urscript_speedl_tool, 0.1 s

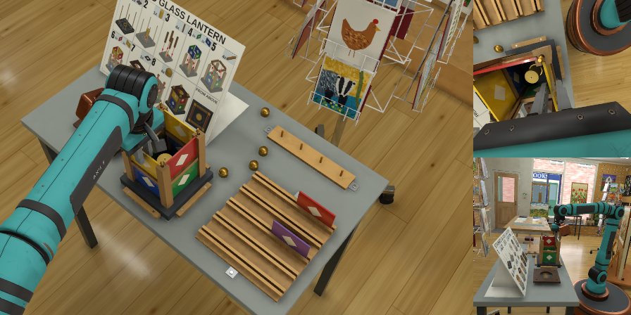R -169 998 678, 0 100 0, -63 0 -77, 16. Camera 1172, 3 83 56, 100 -4 0

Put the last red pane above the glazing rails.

speedl(in_tool([0.001, -0.001, -0.058, 0.00, 0.00, 0.00]), a=5)
rq_move(218)
